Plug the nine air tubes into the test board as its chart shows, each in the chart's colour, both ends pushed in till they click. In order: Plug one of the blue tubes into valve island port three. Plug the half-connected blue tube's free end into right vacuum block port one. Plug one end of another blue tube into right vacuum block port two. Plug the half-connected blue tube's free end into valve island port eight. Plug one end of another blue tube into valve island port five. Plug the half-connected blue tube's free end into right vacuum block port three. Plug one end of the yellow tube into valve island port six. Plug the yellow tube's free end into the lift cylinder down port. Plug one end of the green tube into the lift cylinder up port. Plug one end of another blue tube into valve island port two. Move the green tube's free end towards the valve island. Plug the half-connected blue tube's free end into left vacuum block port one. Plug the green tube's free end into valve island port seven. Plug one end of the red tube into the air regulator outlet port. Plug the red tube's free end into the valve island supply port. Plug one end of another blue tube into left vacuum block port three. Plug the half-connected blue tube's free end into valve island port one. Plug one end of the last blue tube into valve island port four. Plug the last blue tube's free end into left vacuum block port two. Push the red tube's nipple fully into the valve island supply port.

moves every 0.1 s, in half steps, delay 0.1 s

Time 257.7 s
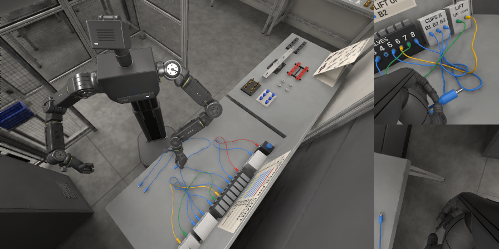C563 R369757308592536513471588463010t514523591i514555592m506537562r492534555l482533550e318705384 L492777317475593475431501573000t515468590i516455592m506464555r492467550l482467545e543702381

Li501507496l500499498
Lr500499499
Lt500497499i500504498r500499499
Ll500499500
L507494505500498503500m500500501
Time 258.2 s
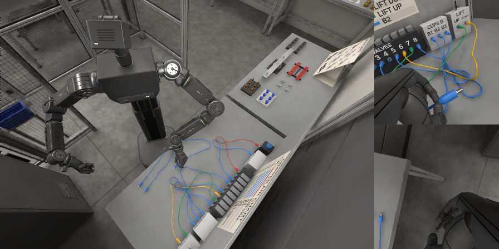C563 R369757308592536513471588463010t514523591i514555592m506537562r492534555l482533550e318705384 L492773317474593475432500573000t515468590i516455592m506463553r492465548l482466543e545699381

L536478513505480506500
L573460521509460510500r499500501l500500501
L609456531512444513500m500500501e544456549
L630464536512436516500t501495498i501505497e547450558
L642476541513432518500t501495497i501506497m500500499r500499499l500500499e544450563
